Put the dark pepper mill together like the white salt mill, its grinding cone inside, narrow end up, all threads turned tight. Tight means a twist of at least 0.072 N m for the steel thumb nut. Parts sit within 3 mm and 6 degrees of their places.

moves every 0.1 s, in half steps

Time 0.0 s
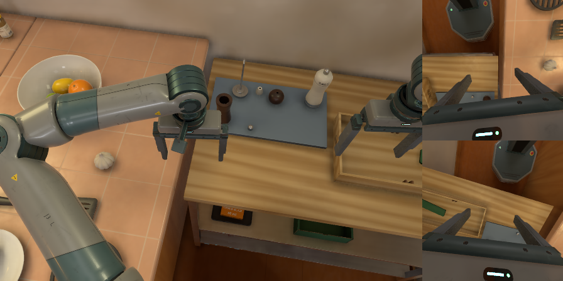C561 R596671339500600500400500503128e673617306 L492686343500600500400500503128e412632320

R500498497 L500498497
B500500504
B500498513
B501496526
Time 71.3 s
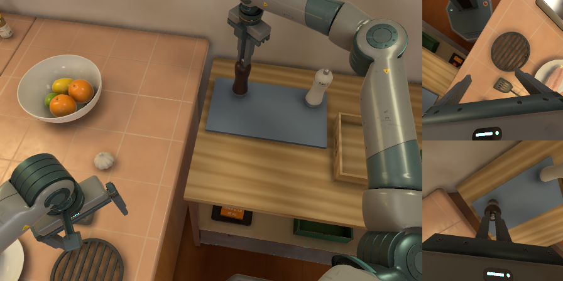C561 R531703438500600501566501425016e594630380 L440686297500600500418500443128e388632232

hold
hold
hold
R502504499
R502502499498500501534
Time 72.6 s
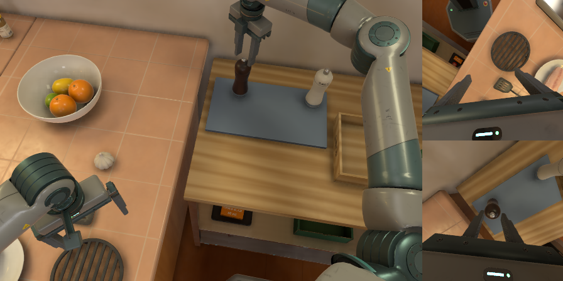C561 R531697438499600501564501424050e594628379 L440686298500600500418500443128e388632232

R503404466
R505402441
R508422424
R508444421
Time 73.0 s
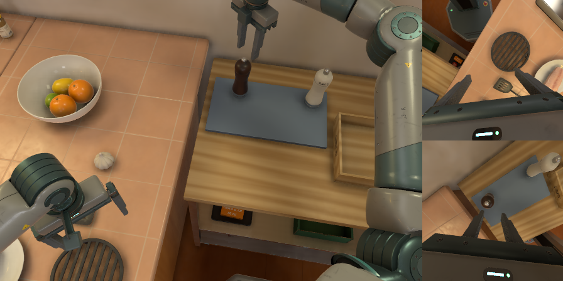C561 R531684430499600501564501423050e599619376 L440686297500600500418500443128e388632232

R507468437499500498500
R505482455
R502492472
R501494484
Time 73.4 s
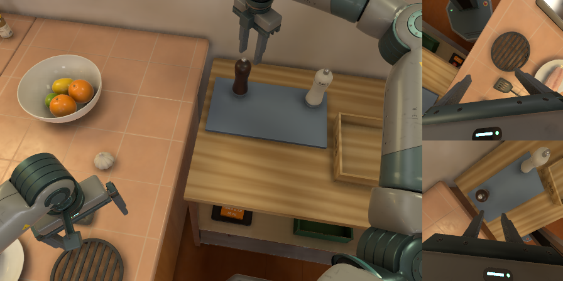C561 R532680421500600501564501424050e604616375 L440686297500600500418500443128e388632232

R501496492
hold
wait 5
R503498498
hold
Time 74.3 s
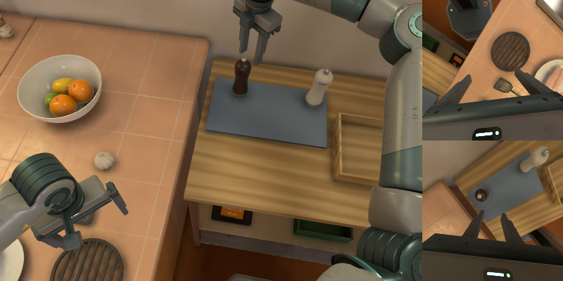C561 R532679421500600501564500423050e604616374 L440686297500600500418500443128e388632232

hold
R500498497
hold
hold
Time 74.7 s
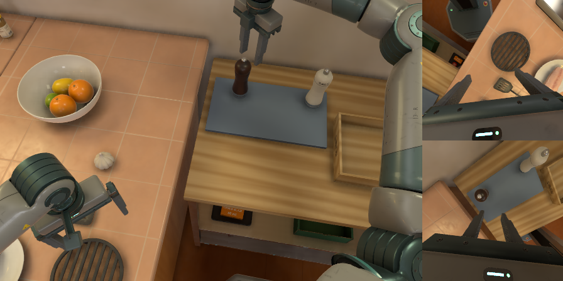C561 R532679421500600501564500423050e605616374 L440686297500600500418500443128e388632232

hold
hold
hold
hold
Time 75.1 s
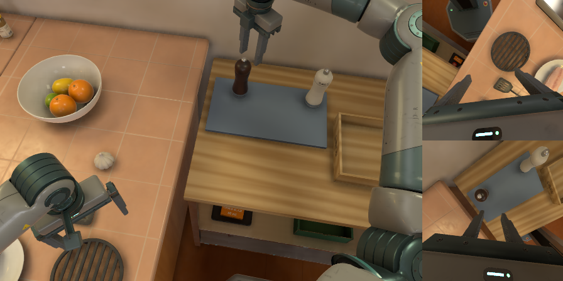C561 R532679421500600501564500423050e605616374 L440686297500600500418500443128e388632232

done
